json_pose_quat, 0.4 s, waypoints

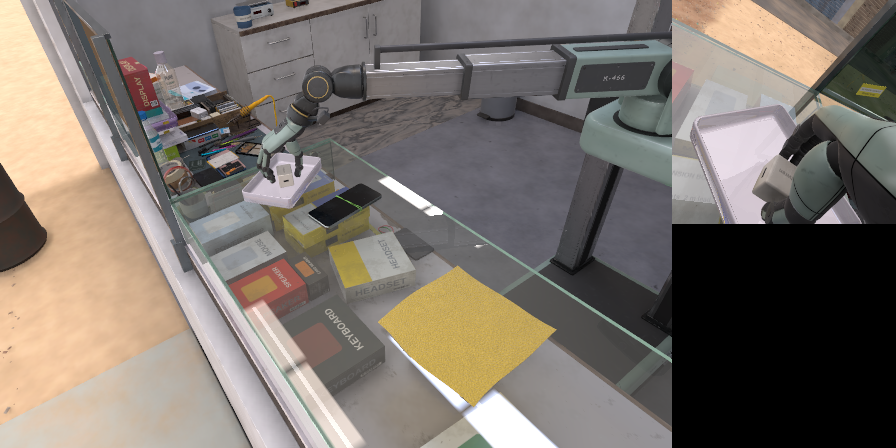R 822 -440 29, 0 0 -100, 94 -35 0, 46, tips 15 16 124, 21 77 126, 4 77 125, -13 78 122. Camera 1183 425 591, -39 -68 -62, -83 55 -9
{"arm": {"position": [0.822, -0.440, 0.029], "rotation": [0.000, -0.822, -0.570, 0.000], "gripper": 0.046, "thumb": [0.015, 0.016, 0.124], "index": [0.021, 0.077, 0.126], "middle": [0.004, 0.077, 0.125], "ring": [-0.013, 0.078, 0.122]}}

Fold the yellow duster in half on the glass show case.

{"arm": {"position": [0.822, -0.413, 0.094], "rotation": [0.004, -0.835, -0.550, -0.001], "gripper": 0.045, "thumb": [0.015, 0.017, 0.124], "index": [0.021, 0.077, 0.125], "ring": [-0.013, 0.077, 0.122]}}
